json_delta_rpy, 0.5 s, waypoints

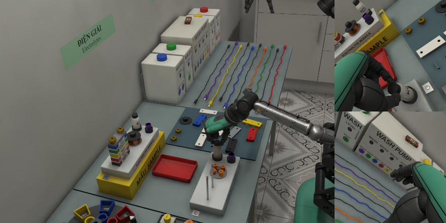R 518 -297 339, 0 0 -100, 100 0 0, 96, tips 15 -12 123, 21 106 124, 4 106 125, -13 107 122, -28 104 102. L 543 436 113, 1 -2 -100, -100 2 -1, 8, tips 15 -30 124, 15 -61 125, 7 -45 63, -10 -42 56, -22 -42 51. Base. Camera 292 1412 929, 34 -76 -56, -93 -35 -8

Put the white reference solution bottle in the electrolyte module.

{"right": {"position": {"x": -0.1, "y": -0.2, "z": -0.1}}, "left": {"position": {"x": -0.1, "y": 0.4, "z": -8.0}, "grip": 0.00, "thumb": {"thumb_x": 1.0, "thumb_y": -13.5, "thumb_z": -3.9}, "index": {"index_x": 1.9, "index_y": 12.6, "index_z": -4.2}, "middle": {"middle_x": -0.1, "middle_y": 0.5, "middle_z": 0.2}, "ring": {"ring_x": -0.2, "ring_y": -0.2, "ring_z": -0.1}, "little": {"little_x": 0.4, "little_y": 0.0, "little_z": -0.2}}, "base": {"forward": 0.0, "left": -0.2, "turn_left": 0.0}}
